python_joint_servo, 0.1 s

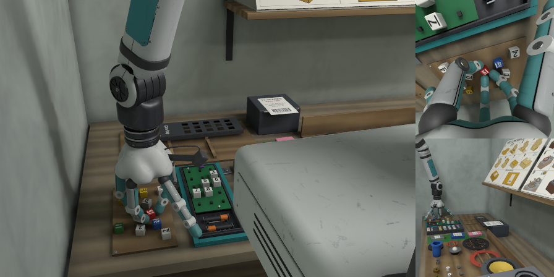R joints -36 45 111 0 24 -71, 446 281 843, 0 0 -100, -30 95 0, 20, tips 0 -18 147, 113 -37 129, 10 14 147, -11 15 146, -113 -37 129. Torso joints 762. Base. Camera -133 320 1289, 86 -23 -46, -25 -97 0
arm.servo_j([-0.628, 0.788, 1.941, 0.000, 0.411, -1.244])
arm.gripper.move(0.020)
arm.move_thumb(0.000, -0.018, 0.147)
arm.move_index(0.113, -0.037, 0.129)
arm.move_middle(0.010, 0.014, 0.147)
arm.move_ring(-0.011, 0.015, 0.146)
arm.move_little(-0.113, -0.037, 0.129)
torso.move(0.762)
base.move(0.000, 0.000, 0.000)

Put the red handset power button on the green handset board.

arm.gripper.move(0.011)
arm.move_thumb(0.000, -0.013, 0.147)
arm.move_middle(0.007, 0.010, 0.147)
arm.move_ring(-0.008, 0.011, 0.146)
